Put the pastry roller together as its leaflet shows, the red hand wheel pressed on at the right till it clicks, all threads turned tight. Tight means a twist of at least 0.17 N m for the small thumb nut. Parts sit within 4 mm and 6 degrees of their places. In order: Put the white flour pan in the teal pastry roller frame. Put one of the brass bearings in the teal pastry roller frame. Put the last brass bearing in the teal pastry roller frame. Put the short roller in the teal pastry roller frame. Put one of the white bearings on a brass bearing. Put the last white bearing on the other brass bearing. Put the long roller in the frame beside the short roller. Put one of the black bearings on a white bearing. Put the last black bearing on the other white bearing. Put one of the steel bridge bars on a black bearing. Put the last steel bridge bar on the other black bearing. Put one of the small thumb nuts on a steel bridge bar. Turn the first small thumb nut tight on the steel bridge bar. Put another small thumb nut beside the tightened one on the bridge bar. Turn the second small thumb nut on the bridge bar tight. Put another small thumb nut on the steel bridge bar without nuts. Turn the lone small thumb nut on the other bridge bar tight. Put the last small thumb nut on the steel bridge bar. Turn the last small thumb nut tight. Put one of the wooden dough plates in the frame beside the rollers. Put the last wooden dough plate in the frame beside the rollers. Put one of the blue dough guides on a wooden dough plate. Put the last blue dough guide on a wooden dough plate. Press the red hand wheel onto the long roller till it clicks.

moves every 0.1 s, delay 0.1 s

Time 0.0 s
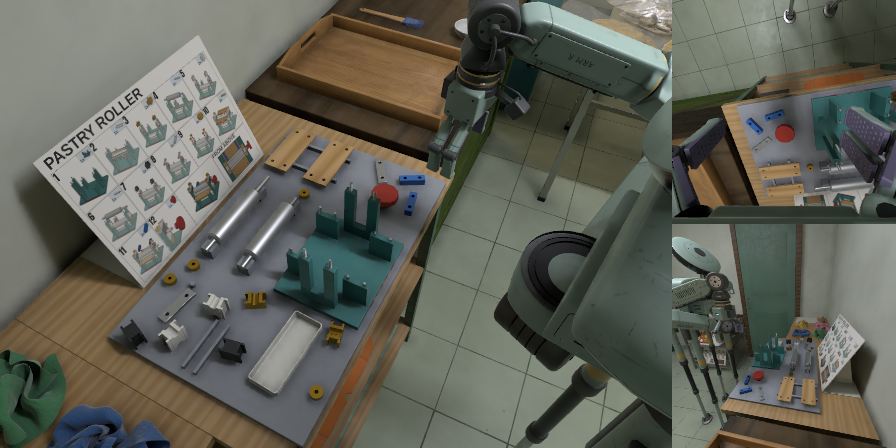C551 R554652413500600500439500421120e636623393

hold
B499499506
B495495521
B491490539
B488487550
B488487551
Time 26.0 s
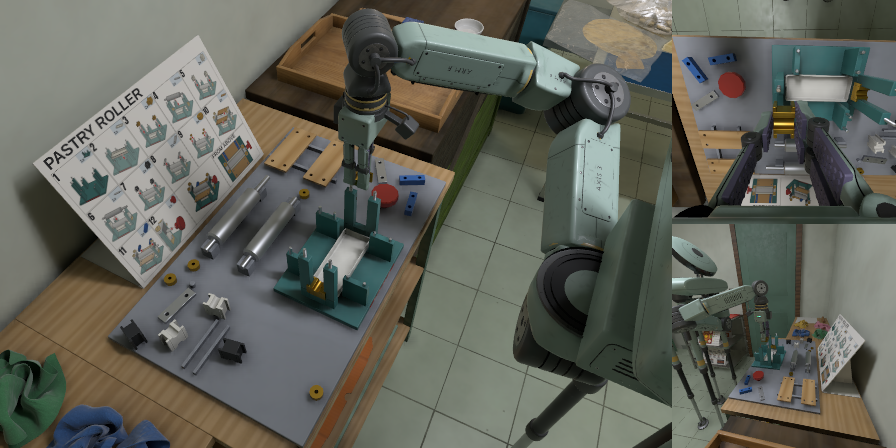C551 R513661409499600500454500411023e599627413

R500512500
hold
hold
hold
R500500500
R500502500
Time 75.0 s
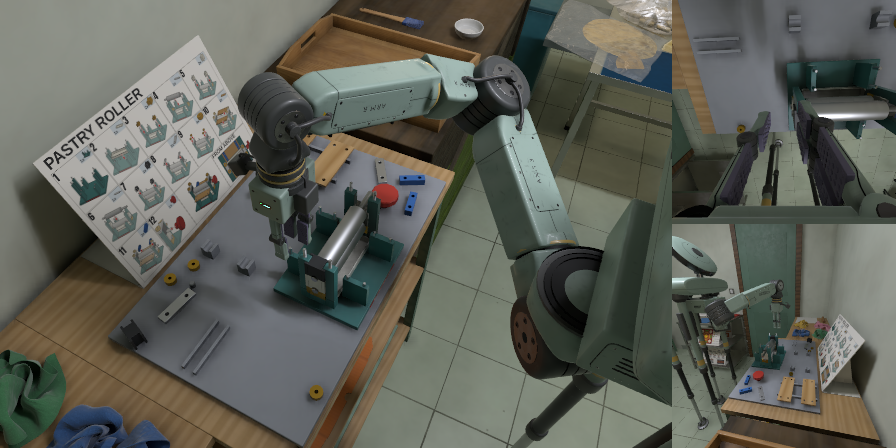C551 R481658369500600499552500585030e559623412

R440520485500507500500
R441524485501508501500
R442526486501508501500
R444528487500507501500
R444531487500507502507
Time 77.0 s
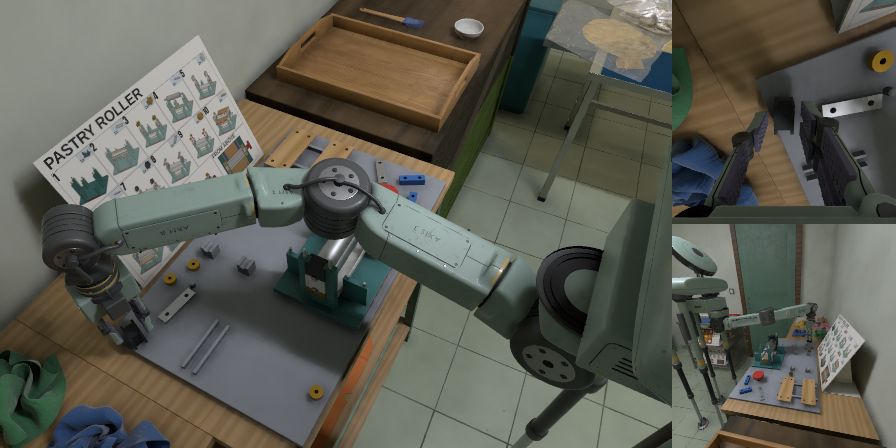C551 R414698354500600501574500567037e501641376

hold
R500500500
hold
R500500500500500500478
hold
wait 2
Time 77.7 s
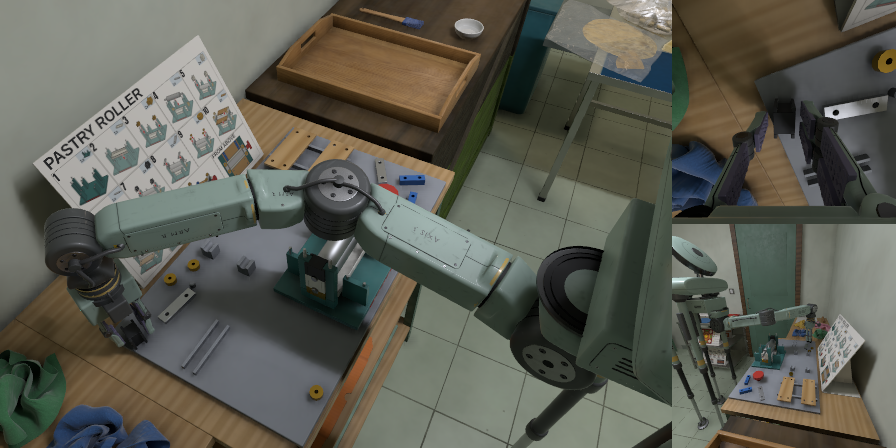C551 R413699354500600501574500567034e501642376

hold
hold
hold
hold
hold
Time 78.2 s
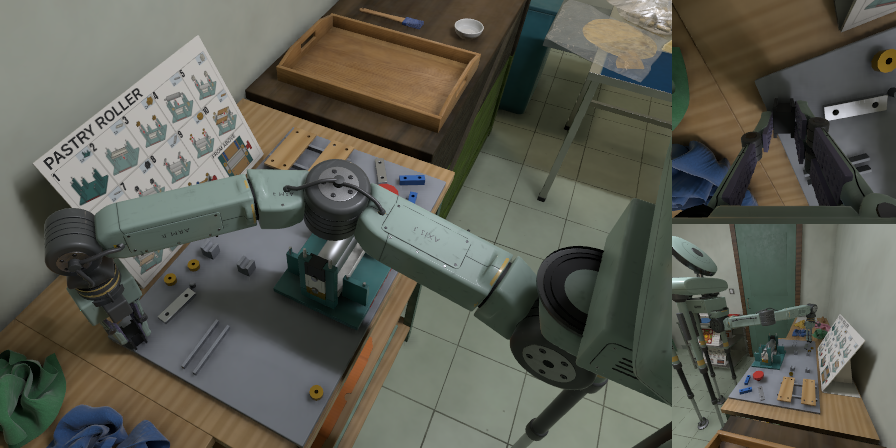C551 R413699354500600501574500567023e501642376

hold
R503491502
R509480505500499500500
R523471513499498500500
R536469520499496500500
R544468526500495500500
R548469527500495499500
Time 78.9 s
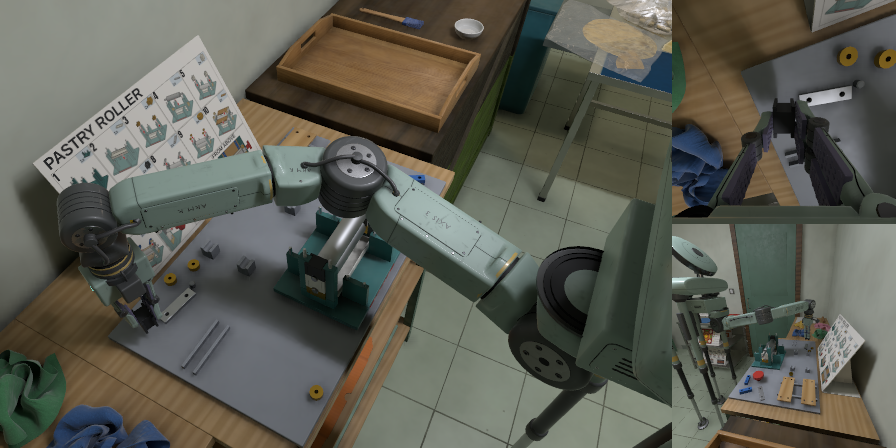C551 R422689358499600500572501569023e509636385

R549470528500495498500e541486533
R549471528499495498500
R550471529499495499500
R551472529500495499500
R551473529500495499500
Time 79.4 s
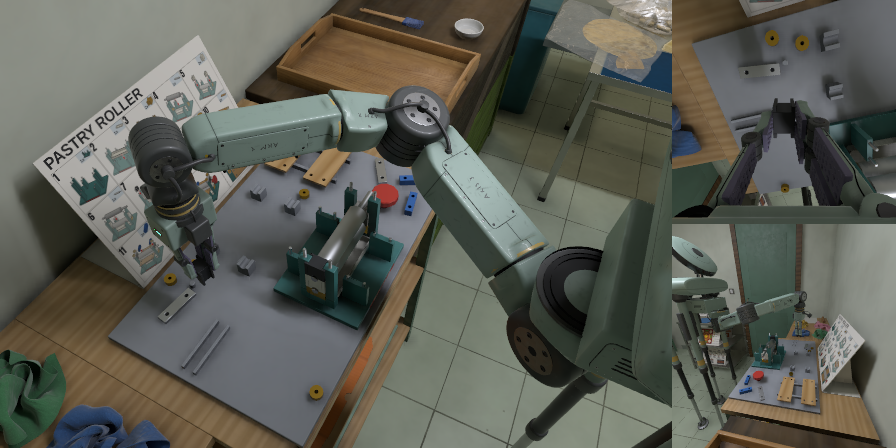C551 R447673373499600500566501575023e532628403

R550474529500495498500
R551475530500495498500
R551476529500494499500
R553477530499494499500
R553479530499495499500e549502509
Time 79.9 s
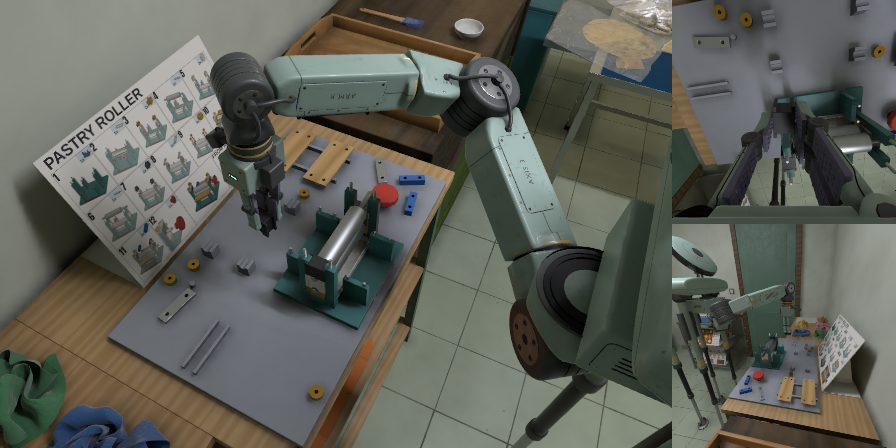C551 R474660388499600501558500581023e558623411

R553482530500495499500e548505507
R554485531500494499500e553498501
R555491532500494499500e557495496
R552500530500495499500e554501495
R538517522500496499500e544503494
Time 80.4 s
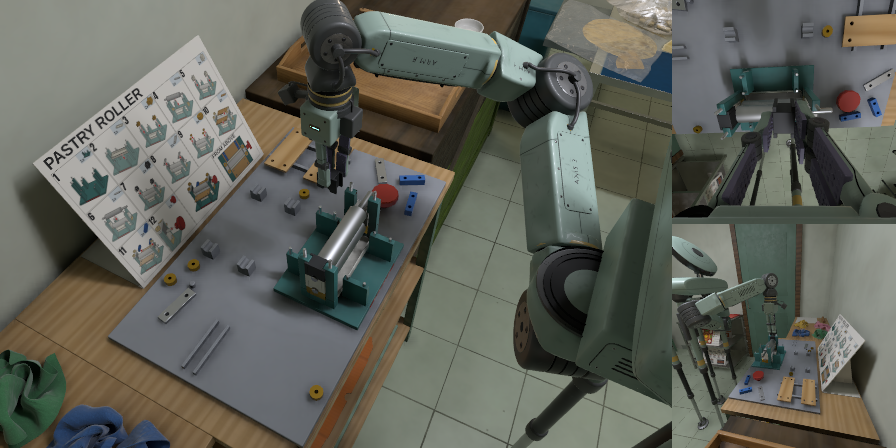C551 R502652403499600500550500587023e586622413

R523532514500497499500e532505495
R510532506
R503523502
R501512500
R500504500
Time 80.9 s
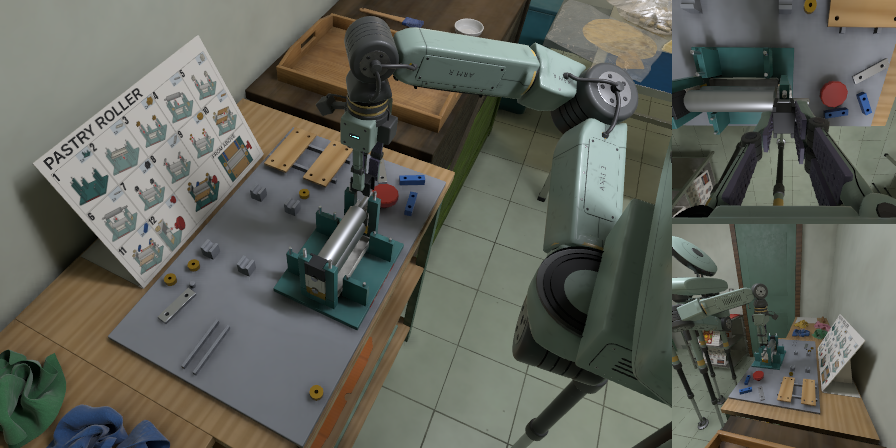C551 R513664410500600500546500589023e601626412

R500500500
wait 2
R500501500
R500503500499500500500
R500504500
R500504500
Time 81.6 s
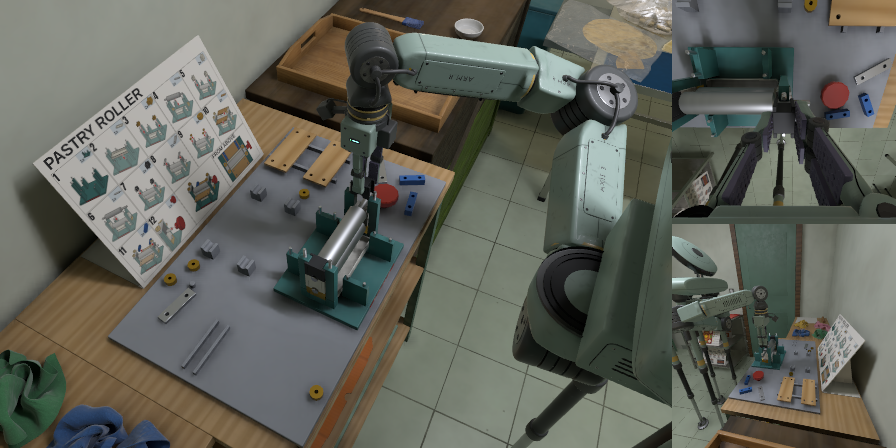C551 R513665410500600500546500589023e601627412

R500505500
R500505500
hold
R500501500
hold
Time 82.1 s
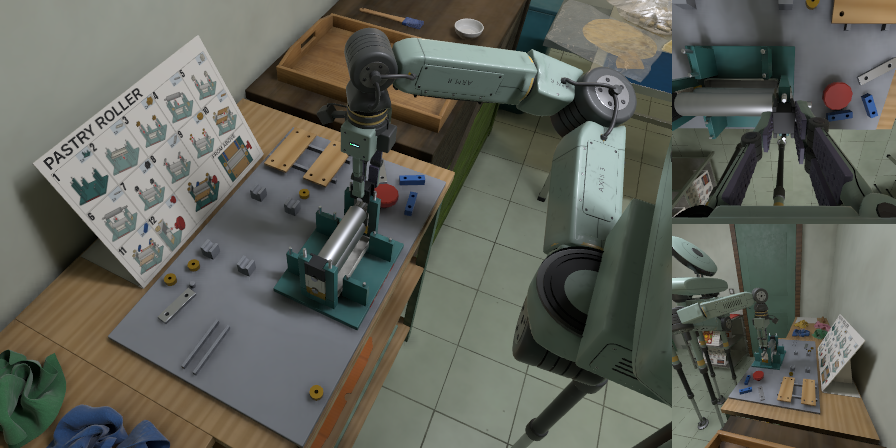C551 R513667410500600500546501589023e601628413

hold
R500505500
R500511500
R500514500
R500513500
R500511500
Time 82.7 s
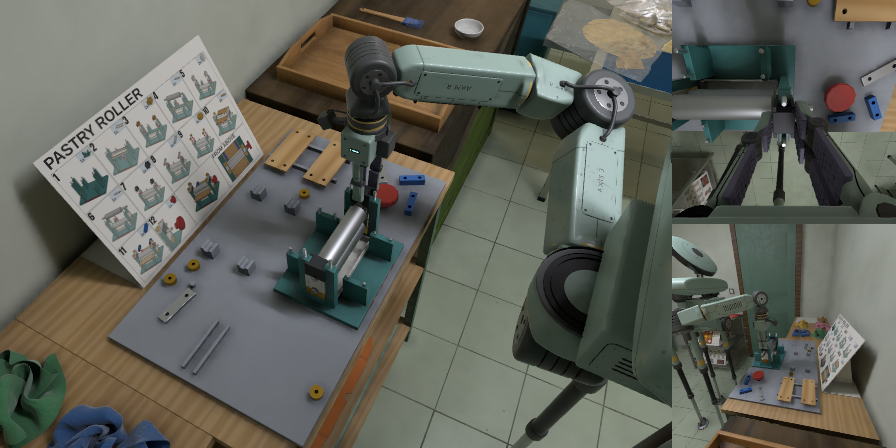C551 R513671410500600500546500589023e602630413

R500508500
R500504500
hold
hold
R500501500500500500510
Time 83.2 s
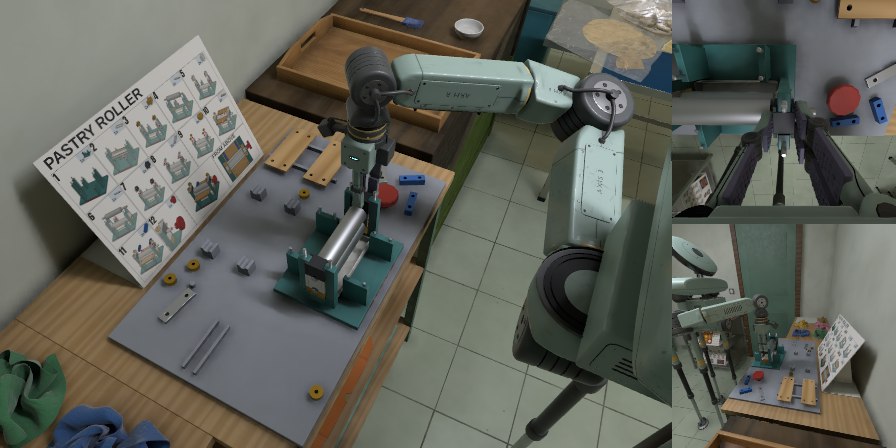C551 R513674410500600500546500589023e602631413

R500501500500500500507
hold
hold
hold
hold
R500483500
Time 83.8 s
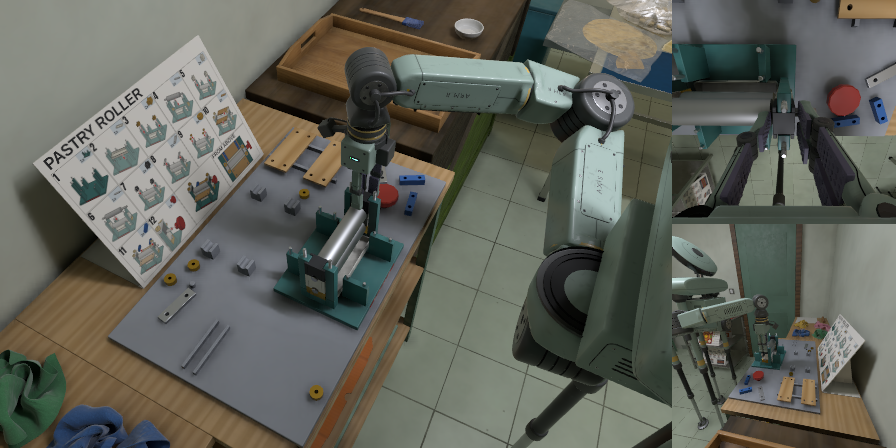C551 R513675410500600500546500589030e602631413

R501467502500502500500
R504460514500508500500
R507466527500516500500
R511490541500525500500
R513517549500530500500
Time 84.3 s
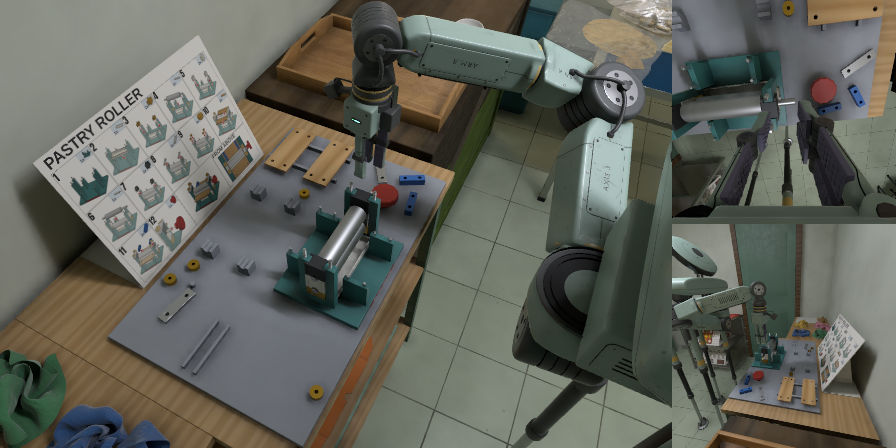C551 R515659417499600500560501580030e602624411

R514536552500532499500
R513542549500530499504
R512544546501529500500
R512546543501527500500
R512548541501526500500
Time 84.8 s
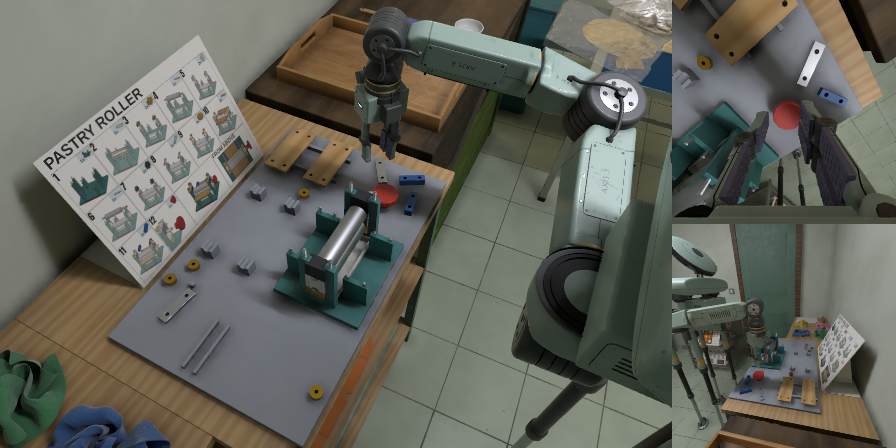C551 R522678442500600499593500537034e606629412

R510546537501523500500
R507539527501517500500
R504530517501510500500
R501516507501505500500
hold
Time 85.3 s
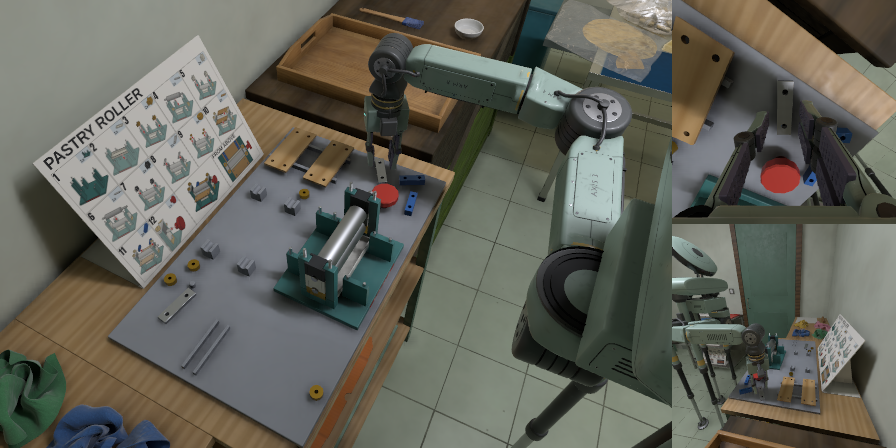C551 R527698457500600499600500507034e606639414

R500500500
hold
R500501500
R500507500
R500513499
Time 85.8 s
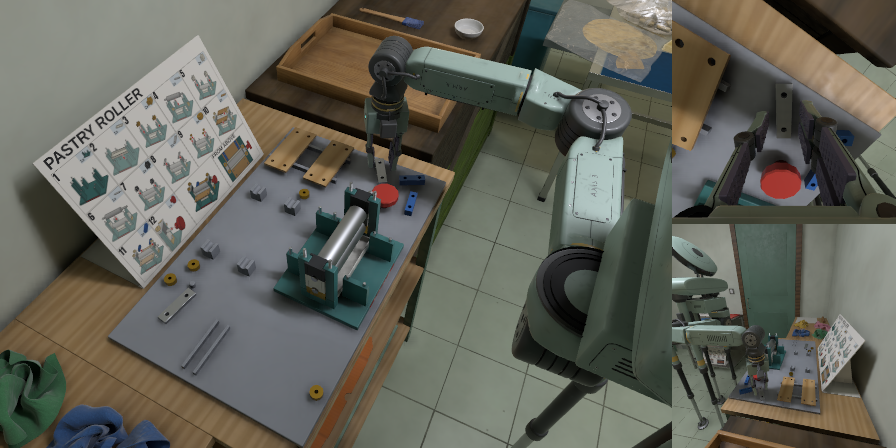C551 R527699457500600500600500506034e606639414

R500515499
R500512499
R500506500
R500502500501500501500
hold
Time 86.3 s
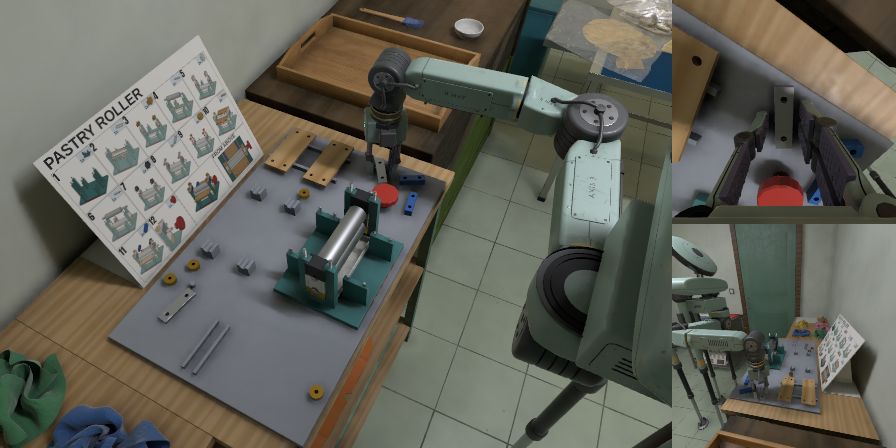C551 R527704457500600500600500506034e606642415

R500500500500500500500
hold
hold
R500500500500500500478
hold
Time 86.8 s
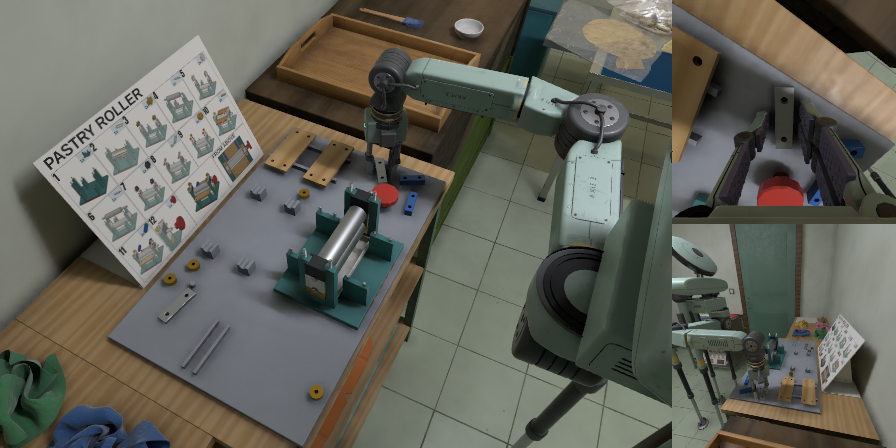C551 R527704457500600500600500506034e607642415

hold
hold
hold
hold
hold
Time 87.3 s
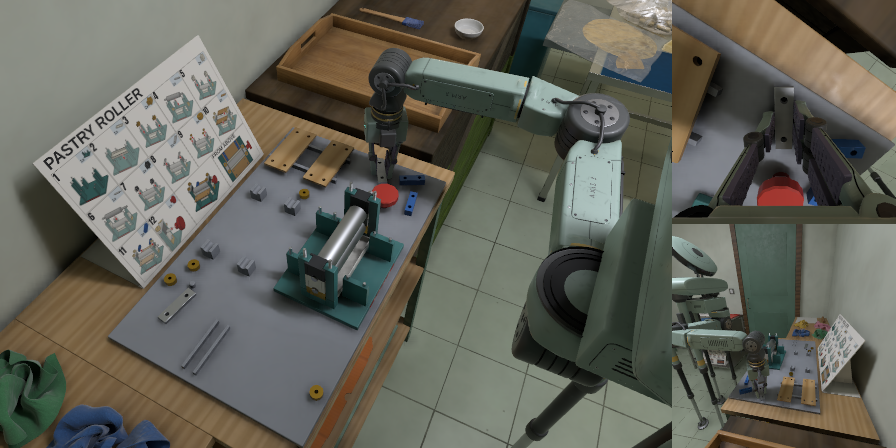C551 R527704457500600500600500506019e607642415

R500500500500500500490
hold
hold
hold
hold
R500488499500499500500e499497500
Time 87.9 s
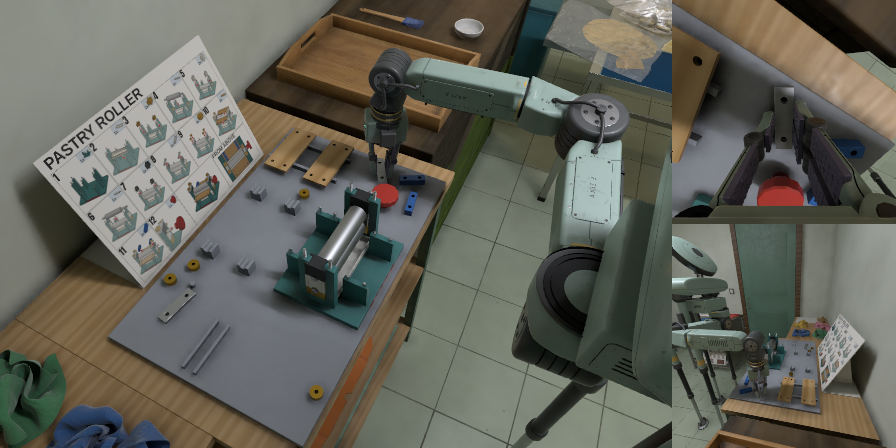C551 R527704457500600500600500506019e607642415

R499476496500498500500e501492498
R496462487500492500500
R493455476500485500500
R491452466500478500500
R490454459500475500500
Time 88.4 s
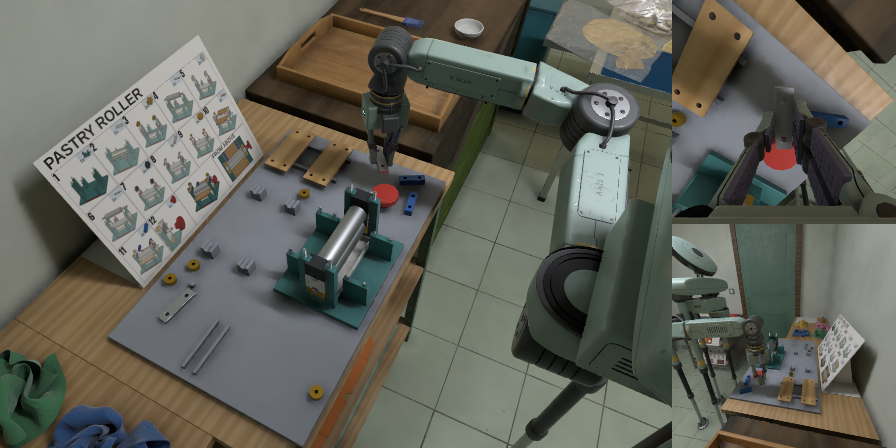C551 R524688450499600501598501521019e607636413

R488457456499473499500
R487459453499471499500
R486462450499468499500
R486467449499468500500
R487477450499469500500
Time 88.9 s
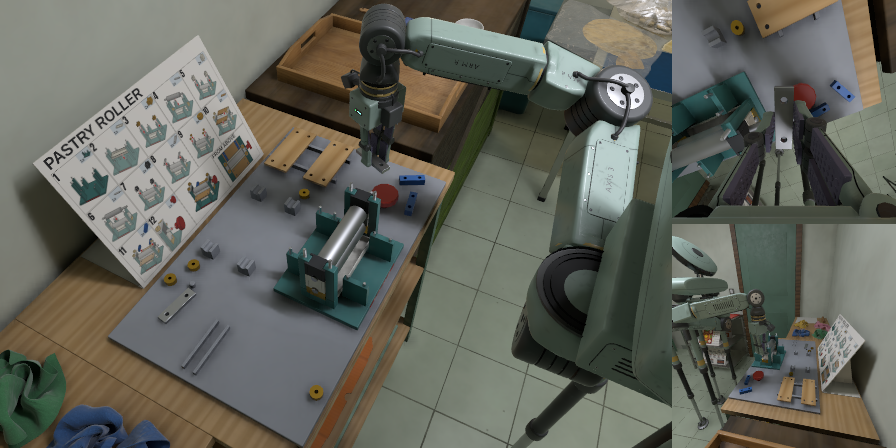C551 R518666426500600501574499567019e605626410

R488488455499472500500
R492501469499481500500
R495510485499490500500
R498510495
hold
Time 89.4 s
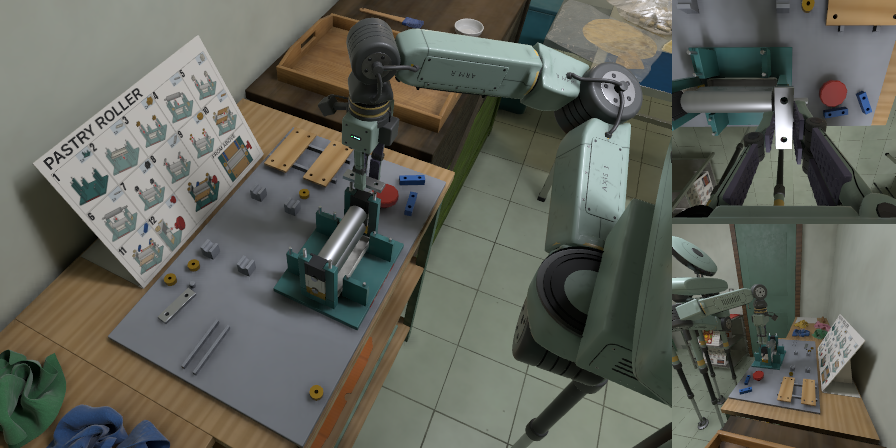C551 R514664410500600500547500588019e602625411

R500500500500500500500
hold
R500500500
R500502500
R500503500
R500504500
R500505500
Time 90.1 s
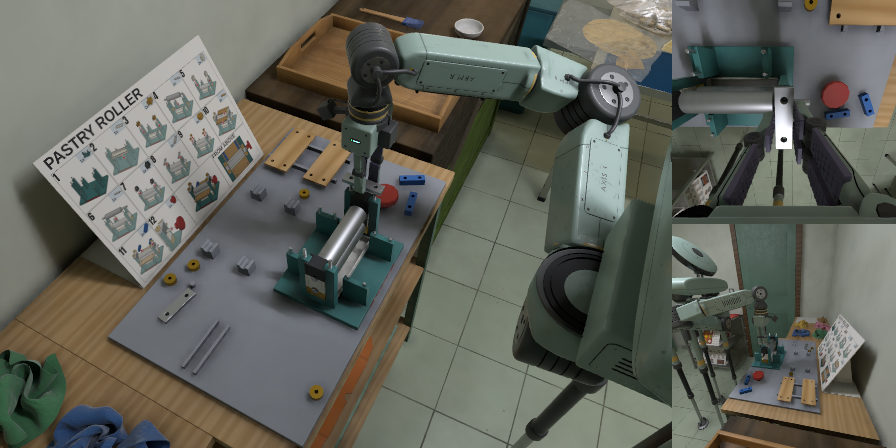C551 R514665410500600500546500589019e601626412

R500506500
R500506500
R500506500
R500505500
R500505500
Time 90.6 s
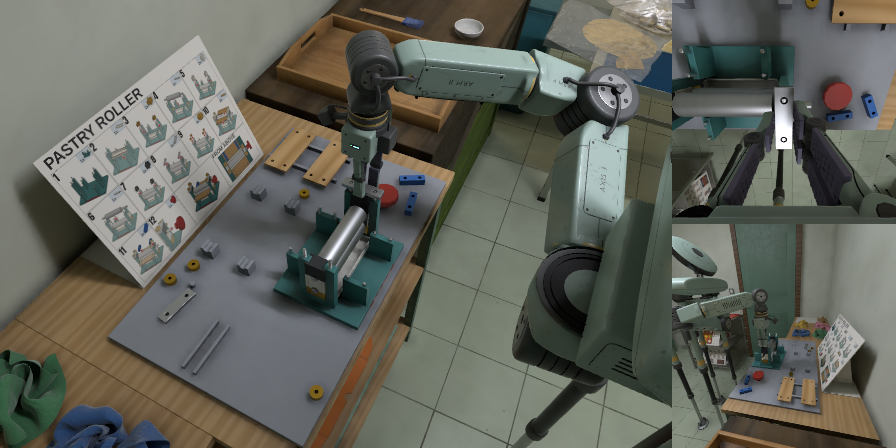C551 R514668410500600500546500589019e602627412

R500505500
R500506500
R500505500
R500503500
hold
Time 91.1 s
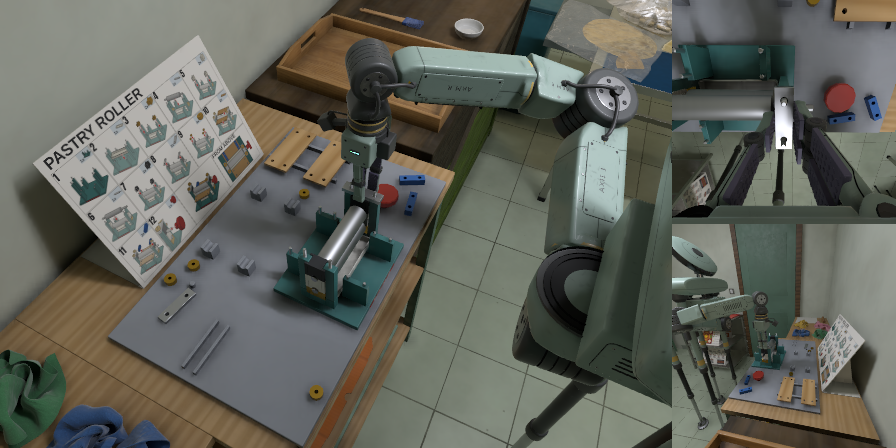C551 R514671410500600500546500589019e602629412

hold
R500501500500500500510
R500501500500500500507
hold
hold
hold
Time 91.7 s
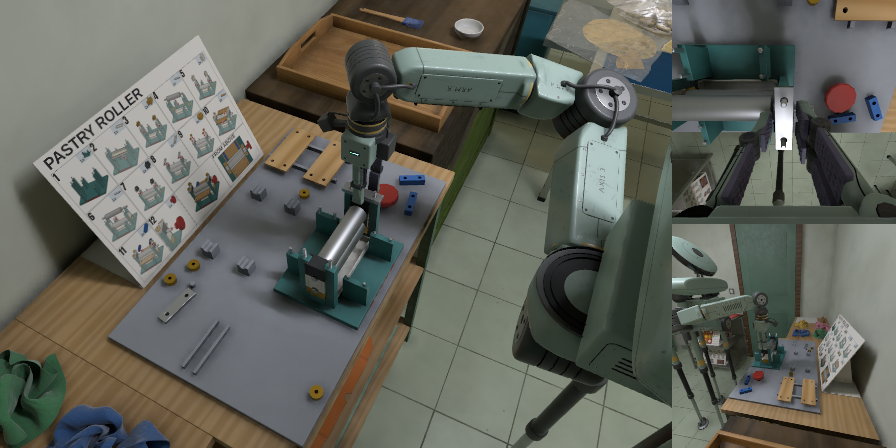C551 R514671410500600500546500589026e602629413

hold
R500485499
R498471498500499500500
R484470492500492500500
R467479485500485500500
R454495479500479500500
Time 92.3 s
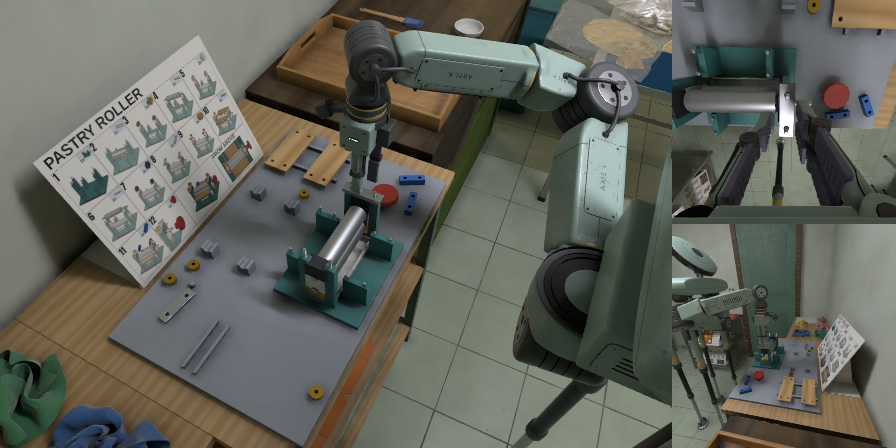C551 R511662408499600500543500590026e599625412

R449508475500475500500
R448517475500474500500
R447521475500474500500
R448523475500475500500
R449523476501475501500
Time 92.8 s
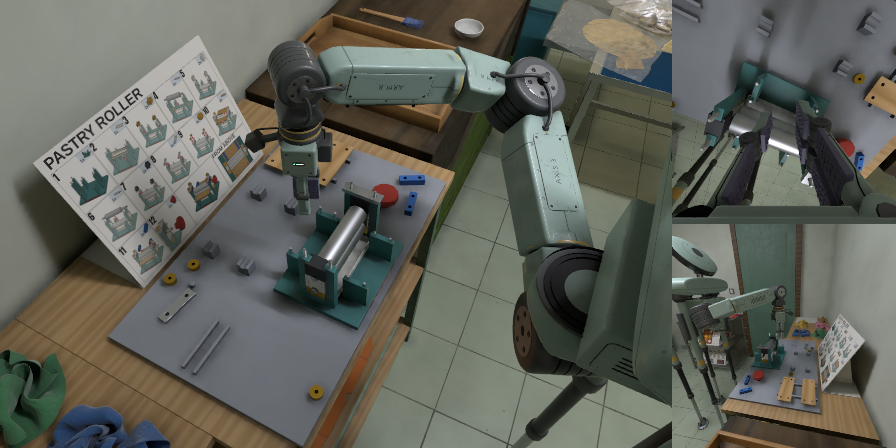C551 R485666396501600500501500600026e571626415

R450524476500475501500
R449526476500475501500
R449527476500476501500
R450527477500476501507
R450528477500476501500
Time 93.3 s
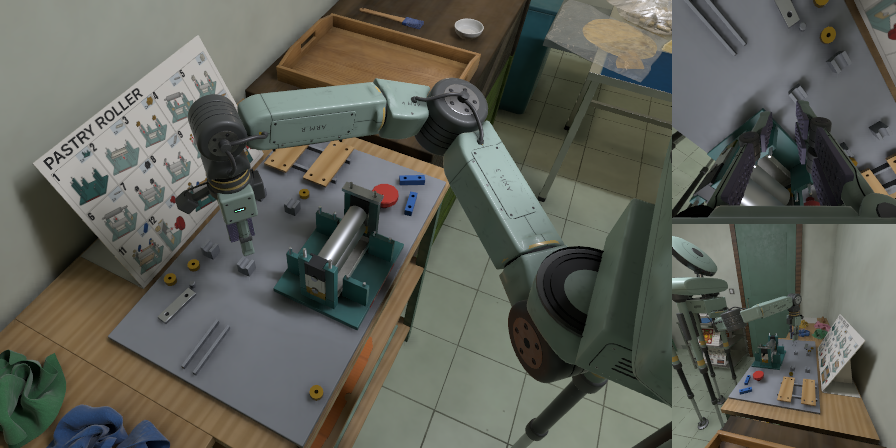C551 R459678384501600500458501591026e543633410

R451529477500476501500
R452529478501477501500
R456529480501479502500
R467526484500484502500
R480520491500490501500
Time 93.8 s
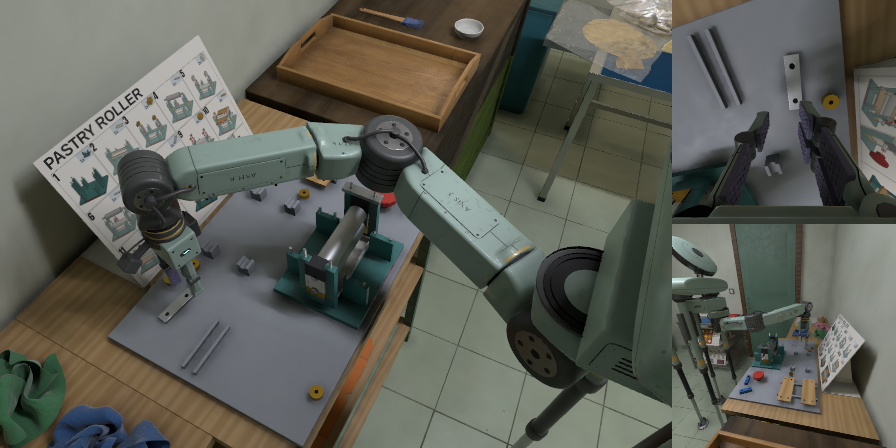C551 R434693372501600500425501566033e519642398

R490512497500495501500
hold
hold
hold
R499507500
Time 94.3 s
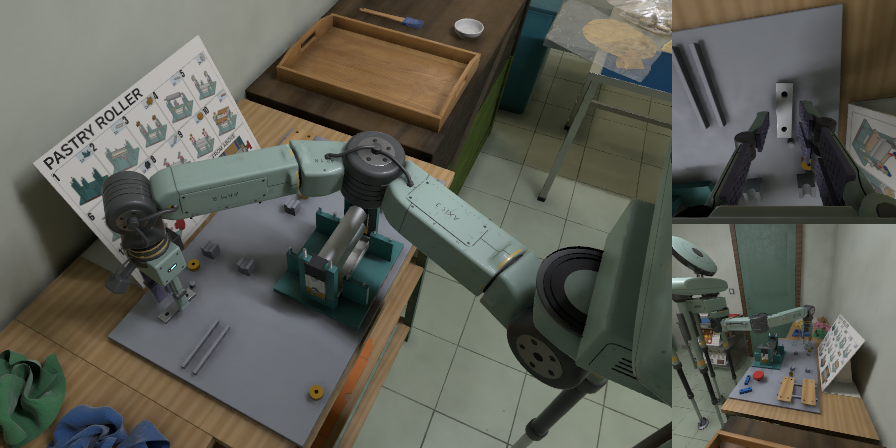C551 R429698370500600500419500558033e515645394

R499513500
R500515500
R501512500
hold
R500502500
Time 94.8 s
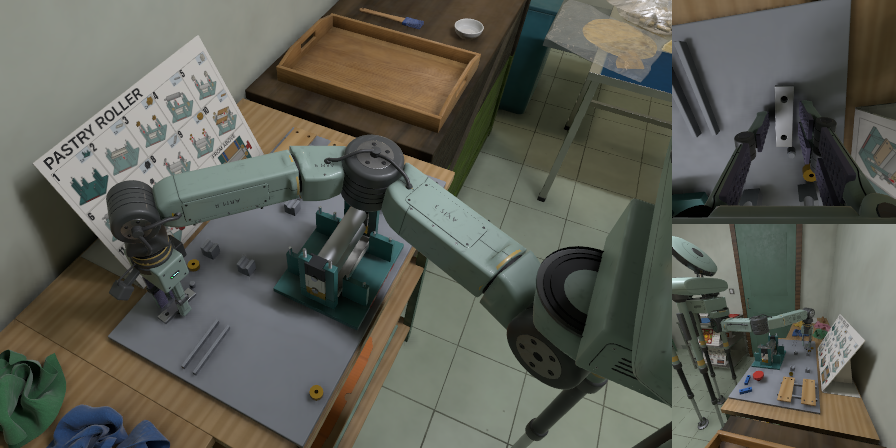C551 R429704370500600500419500558033e515647395

hold
hold
R500500500501500500478
hold
hold
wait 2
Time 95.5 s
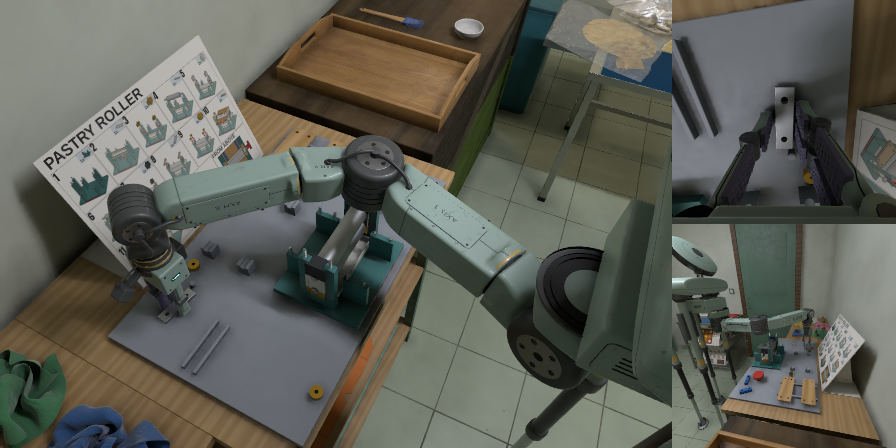C551 R429704370500600501419500558022e515647395

hold
hold
hold
hold
hold
R501488500
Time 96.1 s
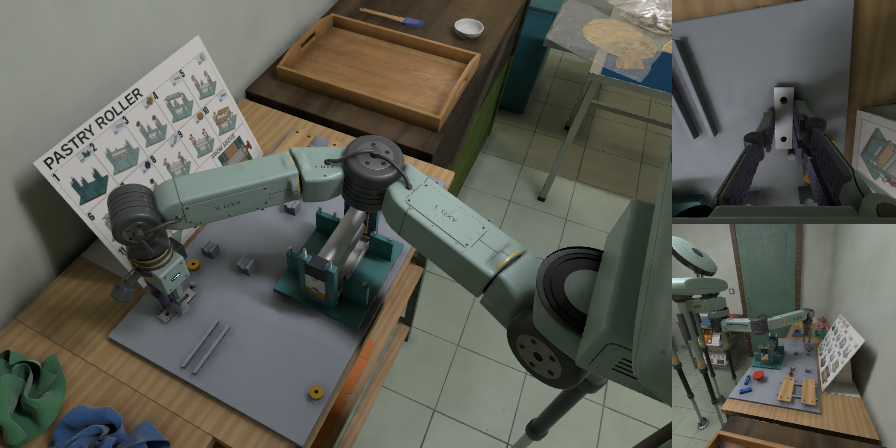C551 R429704370500600501419500558019e515647395

R504476500499503500500
R517463501500511500500
R531457502500519500500e522481516
R541456502500525500500e532480521
R547458502499530500500e536477521
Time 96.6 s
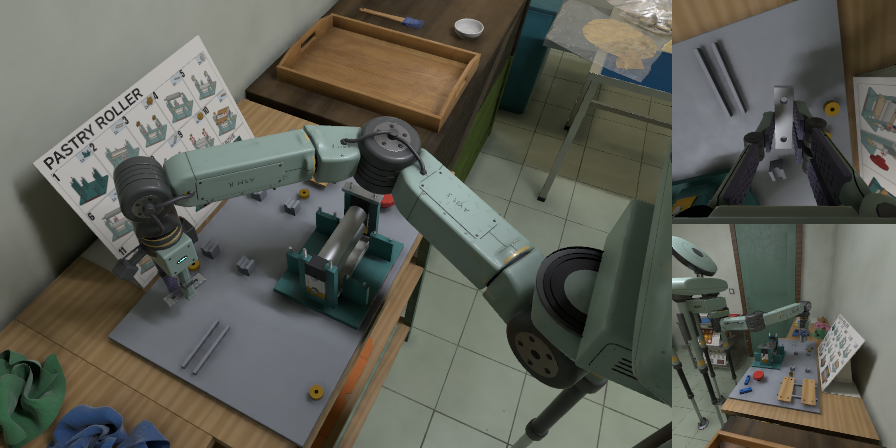C551 R437688370499600501431499573019e520641398

R551462502499532499500
R554464502499534499500
R555467502499535499500
R556469502499536499500
R557472502499536498500
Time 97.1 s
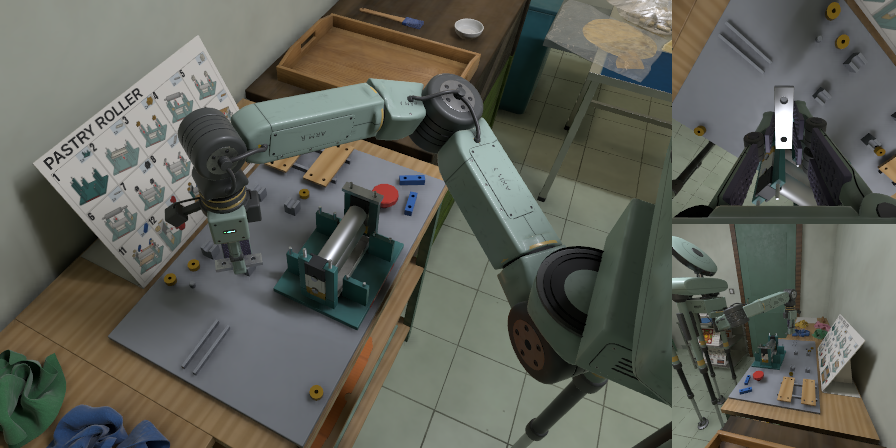C551 R464669371498600501484499599019e543628409

R558476502499536498500
R555484502499534499500
R546494502499529499500
R532505501500521499500
R517511501500511499500
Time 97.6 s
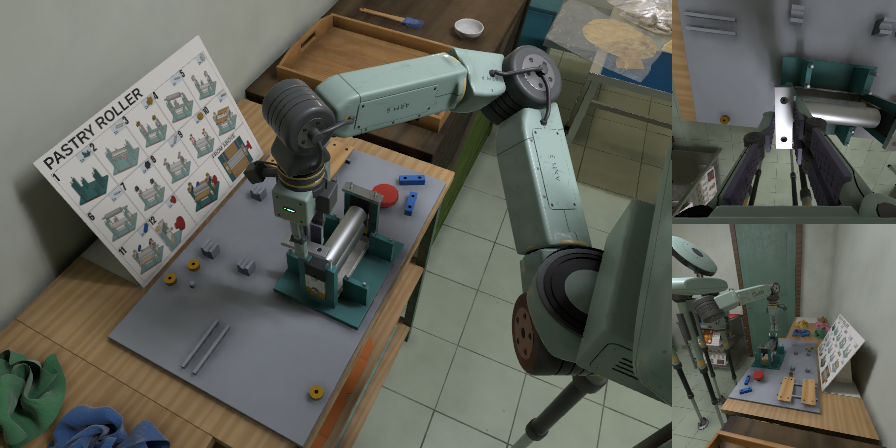C551 R491661372499600500541500591019e569618411

R506510500500504499500
hold
hold
hold
R500500500
R500502500499501500500
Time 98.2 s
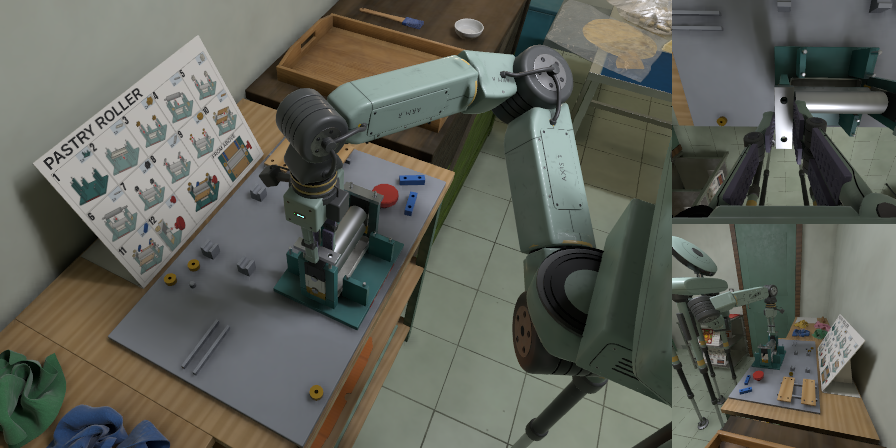C551 R494664372500600501546500589019e574618412

R500504500
R500505501
R500505501
R500505500
R500506500
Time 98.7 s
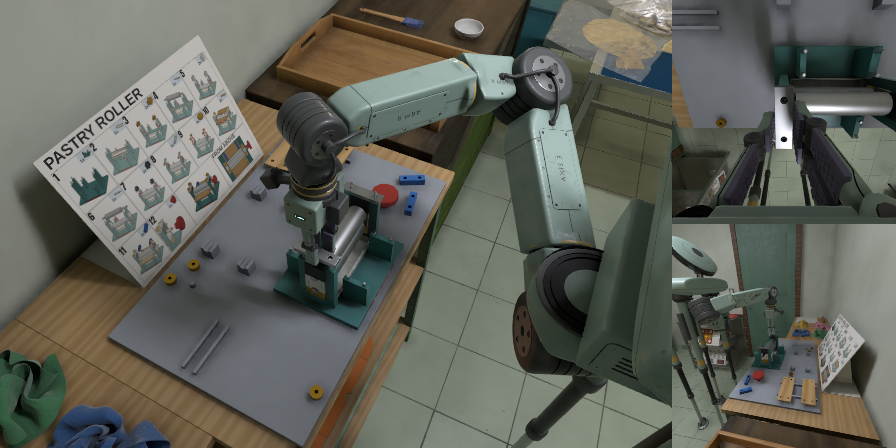C551 R494667372500600500547500588019e574619412

R500506500
R500505500
R500505500
R500505500
R500506500
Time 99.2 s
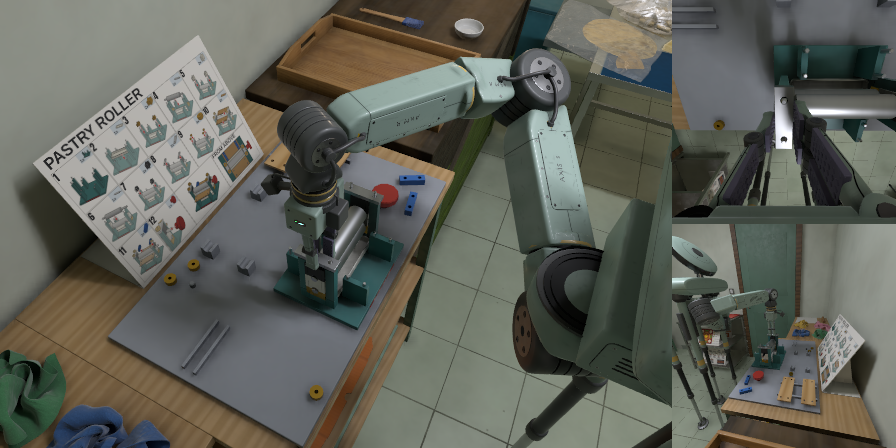C551 R494670372500600500547500588019e574620413

R500504500
hold
hold
R500500500500500500510
R500500500500500500507
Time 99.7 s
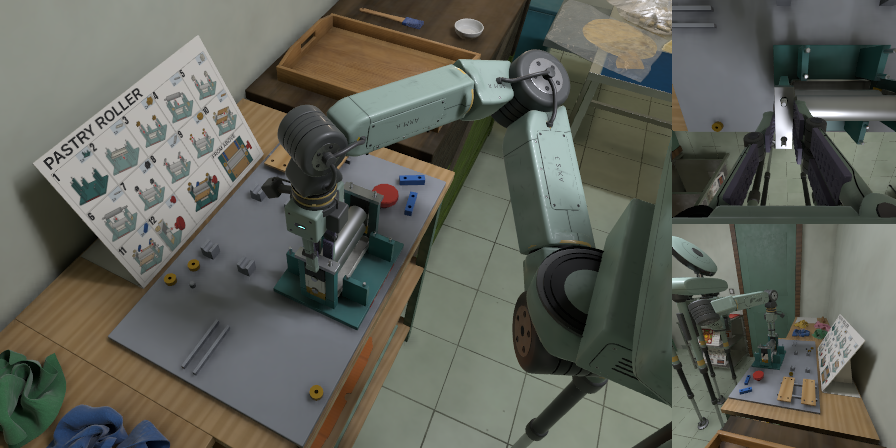C551 R494671372500600500547500588019e574621413

hold
hold
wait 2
R501487499
R501474496500498500500
R500471481500491500500
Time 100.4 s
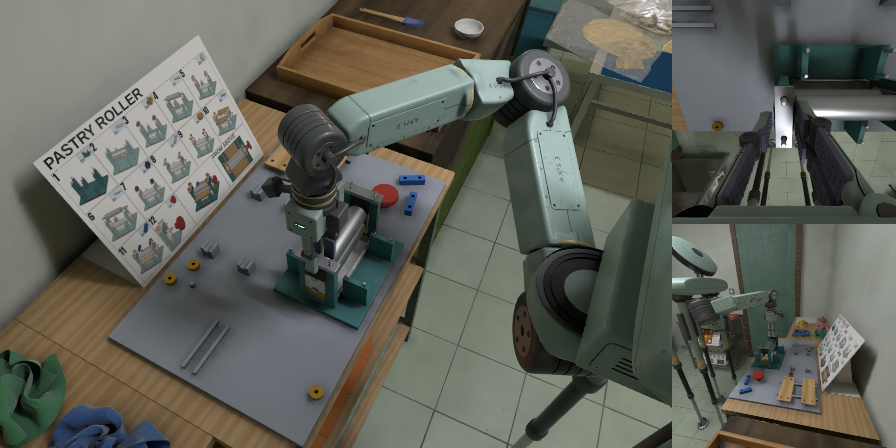C551 R494670372500600500547500588026e574620413

R500478465500484500500
R499498455501480500500
R500517451500478500500
R500532453500478499500e461521503
R500538455499479500500e456531503
